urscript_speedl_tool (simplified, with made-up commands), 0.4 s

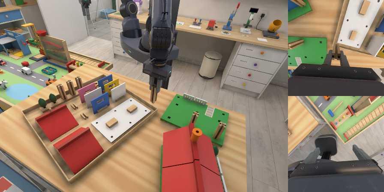R -399 295 1213, 0 100 0, -49 0 87, 110. L 67 419 550, 0 100 0, -85 0 53, 23. Base. Camera 1345, 3 65 76, 100 -4 0

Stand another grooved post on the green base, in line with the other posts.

right: speedl(in_tool([0.000, -0.001, 0.000, 0.00, 0.00, 0.00]), a=5)
right: rq_move(0)
left: speedl(in_tool([-0.017, -0.185, 0.051, -0.01, -0.01, -0.07]), a=5)
left: rq_move(254)
set_base([0.000, 0.000, 0.000])
